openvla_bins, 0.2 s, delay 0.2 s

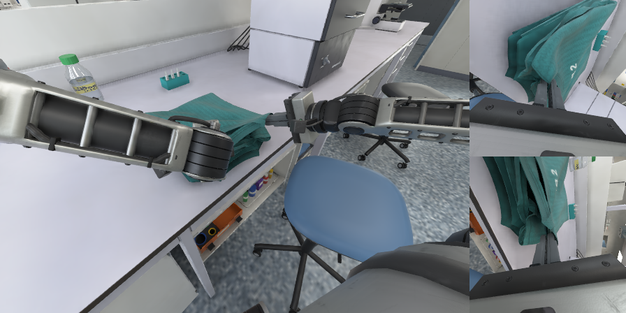R 96 -100 506, -66 -10 74, -35 -83 -43, 2. L -58 -17 452, -10 -7 99, -12 -99 -8, 5. Base. Head -24 45. Camera 390, 0 -71 -70

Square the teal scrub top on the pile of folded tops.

132 132 130 128 128 128 0 128 130 123 137 119 123 0 128 128 128 128 128
